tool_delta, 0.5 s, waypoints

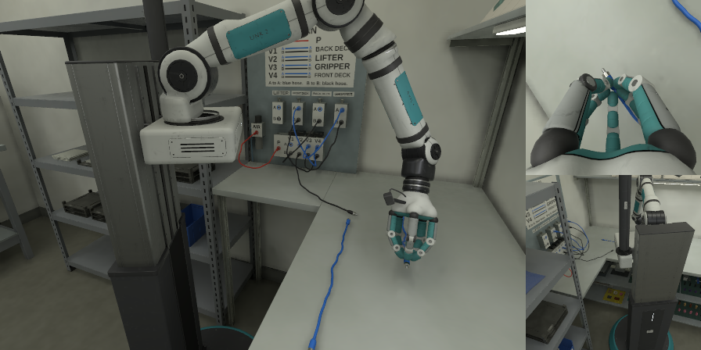R 338 441 572, -20 86 -46, 37 50 78, 11, tips 0 -13 147, 12 -4 146, 8 10 147, -9 11 147, -13 -4 146. Base. Camera 530, -1 37 93, 100 2 0

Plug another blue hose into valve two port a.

R574538463478509530489t500500500i500500500m491499496r508497497l500500500 B500500500
